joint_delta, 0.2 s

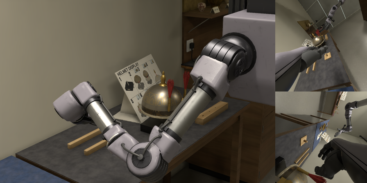R joints -35 57 136 67 -17 -103, 410 -275 1028, 92 7 -39, -10 99 -6, 29, tips 15 25 124, 22 69 125, 5 69 125, -11 40 66, -27 38 59. L joints 13 44 110 88 -88 -51, 459 311 1044, 6 -18 -98, -25 95 -19, 42, tips 69 -88 86, 30 -140 101, 5 -149 106, -20 -141 101, -44 -119 89. Torso joints 544. Base. Camera -460 1214 1674, 59 -73 -34, -78 -62 -3

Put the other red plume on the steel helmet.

done
